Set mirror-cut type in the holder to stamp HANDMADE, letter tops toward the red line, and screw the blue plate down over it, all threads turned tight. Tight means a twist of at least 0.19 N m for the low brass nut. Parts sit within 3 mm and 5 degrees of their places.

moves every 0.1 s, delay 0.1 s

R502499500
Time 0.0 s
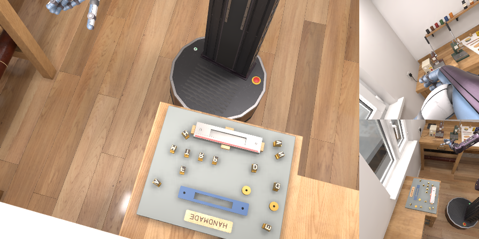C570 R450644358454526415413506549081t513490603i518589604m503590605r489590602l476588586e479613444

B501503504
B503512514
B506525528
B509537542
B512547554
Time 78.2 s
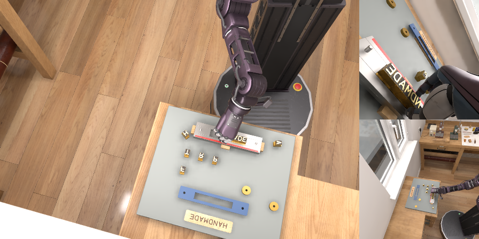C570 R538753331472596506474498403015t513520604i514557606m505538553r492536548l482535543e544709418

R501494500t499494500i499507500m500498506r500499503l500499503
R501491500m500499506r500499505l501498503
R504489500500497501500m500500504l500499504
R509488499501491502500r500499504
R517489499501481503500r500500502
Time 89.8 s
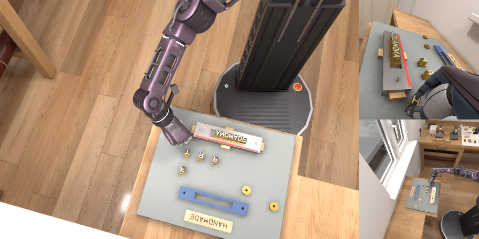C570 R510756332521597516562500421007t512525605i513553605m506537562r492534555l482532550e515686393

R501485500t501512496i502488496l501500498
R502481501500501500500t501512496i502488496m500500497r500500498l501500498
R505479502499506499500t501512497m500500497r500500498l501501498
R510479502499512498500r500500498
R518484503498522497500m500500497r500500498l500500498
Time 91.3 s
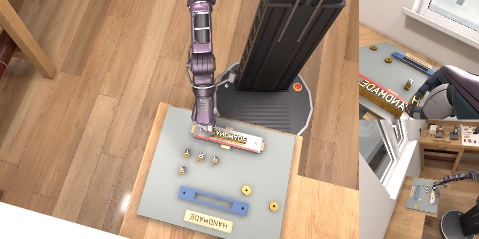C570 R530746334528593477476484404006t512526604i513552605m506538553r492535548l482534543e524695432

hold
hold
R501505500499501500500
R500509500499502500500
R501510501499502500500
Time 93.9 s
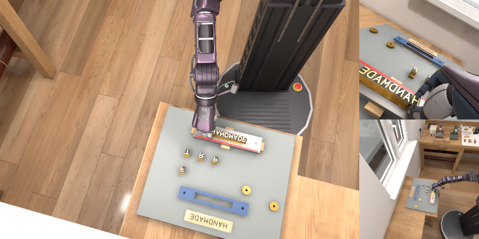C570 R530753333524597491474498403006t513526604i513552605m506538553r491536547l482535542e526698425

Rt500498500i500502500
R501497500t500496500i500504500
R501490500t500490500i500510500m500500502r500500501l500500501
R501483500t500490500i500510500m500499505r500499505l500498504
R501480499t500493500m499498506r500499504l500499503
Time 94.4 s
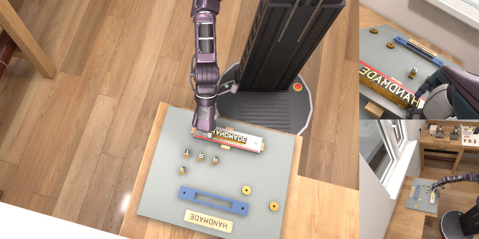C570 R530751333524597491474498403017t512519605i513560605m506538554r491535547l482535543e525697426

R501482500m499499506l501499505
R501488500r500498503
Rm500500503l501499503
Rr500499502
Rm500500501r500500502l500500501
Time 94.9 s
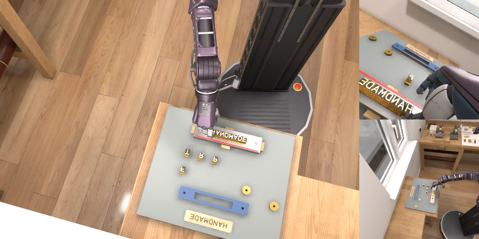C570 R530745333524597491474498403024t512514605i513564605m505536562r492533553l482533549e524696427

Rl500500501
hold
Rr500501501
Ri500501500m500500501
Rt500495501i501507501m500501510
Rt500486501i503516501m499508527
Rt500479499i504521499m499532539
Rt501482497i505514498m500550530
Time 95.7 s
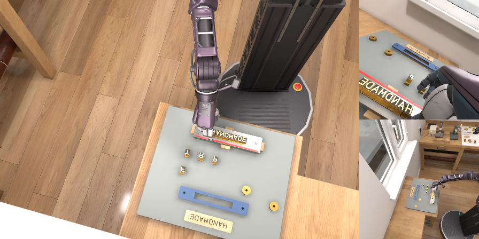C570 R530745333524597491474498403050t512501606i516580606m504546592r492534555l482533550e524696427

Rt501489498i504509498m501539514
Rt500495499i503504499m501524502
hold
hold
hold
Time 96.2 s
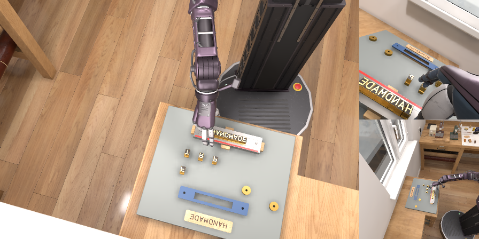C570 R530745333524597491474498403081t512490603i520589604m505589606r492534555l482533550e524696427

R501500490501500502500t500511501i500488501m500489499
R501500479501500503500
R502500464502500505500t500514501i500488500m500489500
R502500452502500506500t500502500i500501500m500499500
R502502445503499508500t500507500i500498500m500496500r500500499l500500499
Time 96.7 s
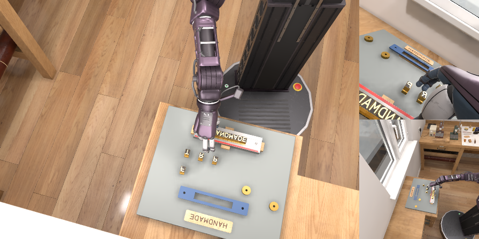C570 R531746321519598494474499403061t513503605i520576605m505577605r492534555l482533550e526699414

R501505444503499508500t500504500i500496500m501495500r501500500l501500500
R502510445503499508500i500496500r500500501
R502514446502500508500t500501500i500501500m500499500r500500501
R502516446502500508500t500505500i500498500m500498500r500500499l500500499
R502516448502500507500t500501500m500499500r500500499l499500500
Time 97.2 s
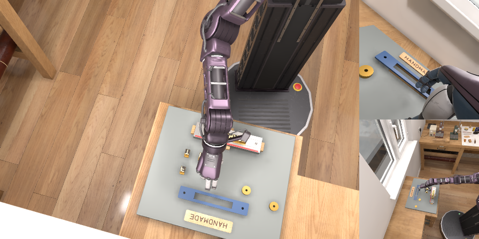C570 R531752291505600499476501403051t513509605i520573606m505572605r492534555l482533550e535699384

R502512459501500506500t500503500i500498500m500497500
R502508473500500505500t500498500i500499500m500500499r500500501
R501504488500500503500m500501500
Rm500501500l501500500
hold
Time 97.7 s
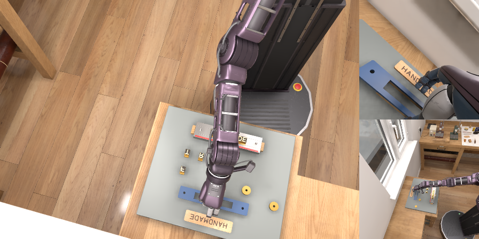C570 R531755282500600501476500403052t512508605i520572606m505572605r492534556l482533550e542694369

R501499501
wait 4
R501499502
hold
hold
hold
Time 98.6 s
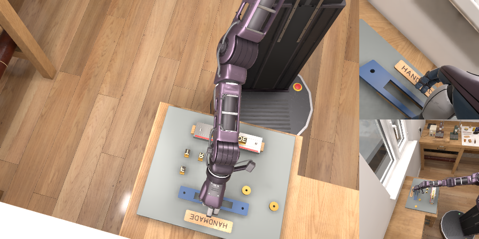C570 R531755282500600500476500403052t512507605i520572606m505572605r492534556l482533550e542694369

R500503500t500502500i500499500m500499500
R499507499t500507500i500497500m500496500r500500498l500500499
R500510499t500501500i500499500m500499500r500500499l499500500
R500509500t500506500i500497500m500496500l500500499
R501507501t500498500i500499500m500499500r500500501l500500501
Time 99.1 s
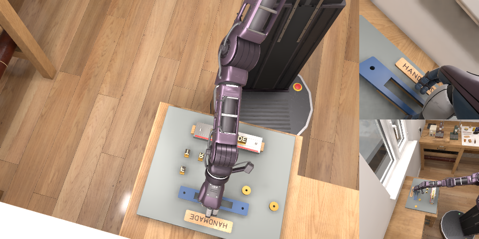C570 R530759281500600500476500403044t513512605i520569606m505568605r492534555l482533549e543693367

R500504501
R501503501m500501500
hold
Rt500497500i500501500
hold
Rt501496500m500502501
R501501502t500504500i500495500m500496500
R501498502m500495500
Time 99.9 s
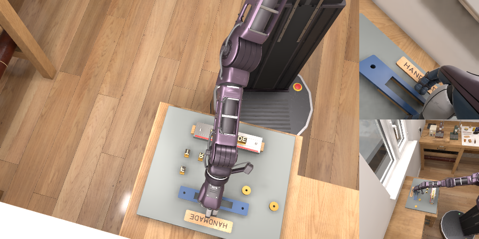C570 R530759281500600500476500403045t512511605i520568605m505568605r492534556l482533550e544693367

R501497501i500495500
Rt500504500i500495500m500495500
Rt500505500i500494500m500495500
Rt500499500i500494500m500495500
Ri500499500m500498500
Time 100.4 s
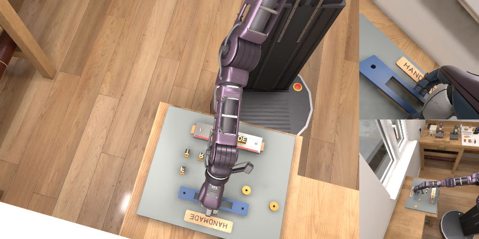C570 R530758281500600500476500403034t512514605i520560606m505561605r492534556l482533550e543693367

Rt501508499i500497499r500500499l500500499
Rt501516498i499496499m500497499r500500498l500500498
Rt502519496i499493498m500495498r500500497l501500498
Rm500493497l501500498
Rt501517496i499490498m500492497r500500498l501500498
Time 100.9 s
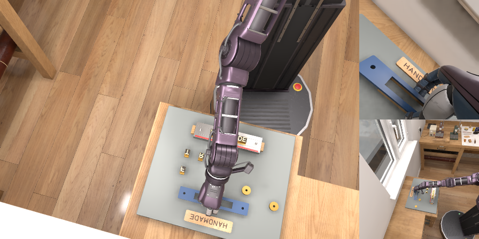C570 R530758281500600500476500403031t513517605i520560605m506560605r492534553l483533548e543693367

Rr500500498l500500498
R500498501m499492498r500500498l500500498
R501494501
R501490501r499500498l500500498
R501484501
R501478503r500501498l500501498
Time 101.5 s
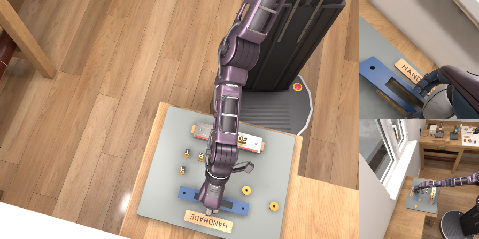C570 R530755281500600500476500403031t512516605i520560606m505560605r492533550l482533545e542694369

R503475510499500500500
R506475519498500500500
R510481534497500501500r500501499l500501499
R512486546496500501500
R514493553496500501500
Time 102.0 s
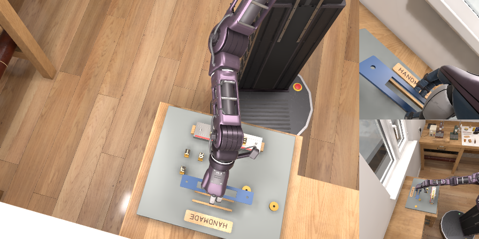C570 R534745295499600495476495403031t512516605i520560606m505560605r492535548l482535543e536700385

R514497554496500501500
R515501554496500501500r499501499
R515504553495500501500
R515506552495500501500
R514508550496500501500
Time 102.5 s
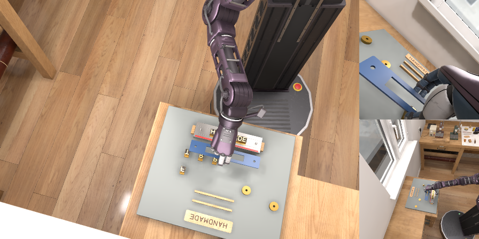C570 R540746318497599488476488404031t512516605i520560606m505560605r491536547l482535543e534705413

R511509540497500501500
R508509527
R504507513
R502504504
R501502500
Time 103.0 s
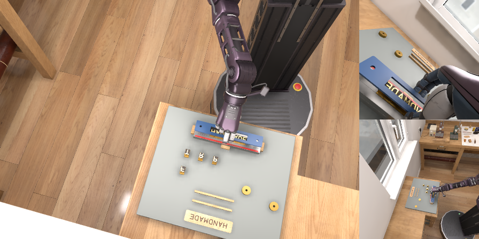C570 R542749331496599485476485404031t512516605i520560606m505560605r491536547l482535543e537705426

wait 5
R501500499
hold
R501500499
hold
hold
hold
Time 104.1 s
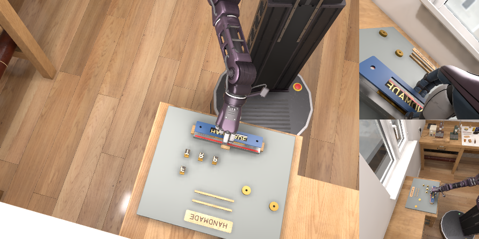C570 R543750330496599485476485404031t512516605i520560606m505560605r491536547l482535543e537705425

R501501500499500500500
R502503500
R502504500499500499500
R501504500
R500502499501500500500
R500500498502500500500
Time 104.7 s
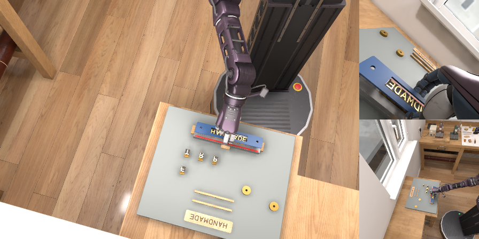C570 R543752330497599484476484404031t512516605i520560606m505560605r491536547l482535543e538705426

R500500497507500498500
R500500497512500497500
R500500498511500497500
R500500499507500499500
R501501500
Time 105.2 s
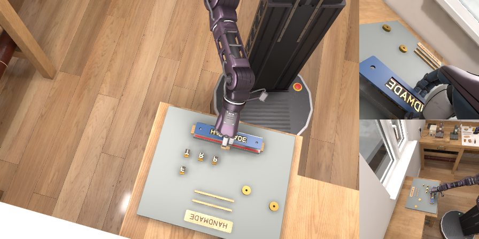C570 R543752330501600497475498403031t512516605i520560606m505560605r491536547l482535543e534705419

R501502500501500500500
R501503500
R501503500
R501502500
hold
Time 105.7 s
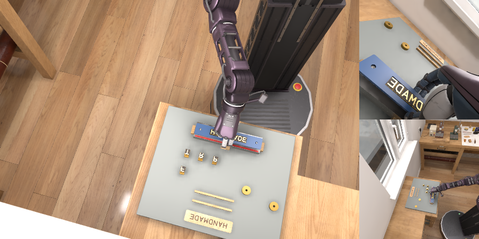C570 R543753330501600499475499403031t512516605i520560606m505560605r491536547l482535543e535705419

hold
R501500500
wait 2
R501501500t500509499i500495499m500496499
R501502500t501500500i500499500m500499500
R501501500t500498500i500502500m500502500
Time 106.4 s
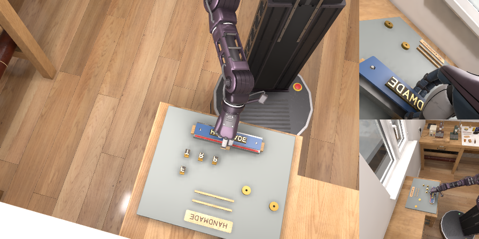C570 R543754330501600499475499403032t512516605i520560606m505560606r491536547l482535543e535705419

R501499501t500496500i500504500m500504500
R501491500t500496500i500507500m500506500r500500501l500500501
R501482500t500498500i500505500r501497503l501498502
R501478500m500502500r500498505l500498504
R501479500t500501500r500499503l500499503
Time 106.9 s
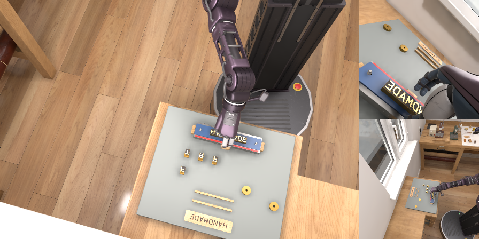C570 R543748330501600499475499403042t512512605i520567606m505566605r492533550l482533545e533704419

R501486500i500499500r500500502l500500502
Rr500500502l500501503
hold
Rr500500502l500500501
Rr500500502l501500501
hold
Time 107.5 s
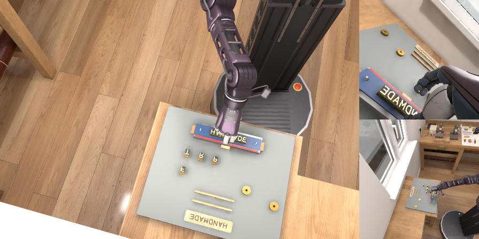C570 R543745330501600499475499403041t512512605i520566606m505566605r492533554l482533549e532703419

hold
Rt500499500i500501500m500499500r500500501
Rt500495501i498507501m499491496
Rt500487500i496515500m499478483
Rt500481499i495519498m500474467l500499500
Rt501483498i495515497m501482465
Rm501493477
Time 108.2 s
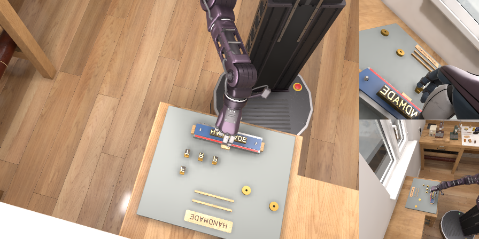C570 R543745330501600499475499403053t512496605i515583605m504540579r492533555l482533550e532703419

Rm500499491
Rm500500496
Rm500500498
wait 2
R501493500t500504501i500496502
R501484500
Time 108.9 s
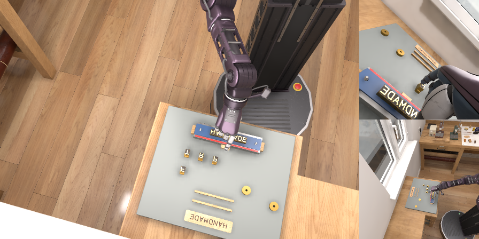C570 R543745330501600499475499403060t513490603i513588604m505537563r492533555l482533550e532703419

R500471499t500504501i500495502
R500464499i500498500
R501473500
hold
hold
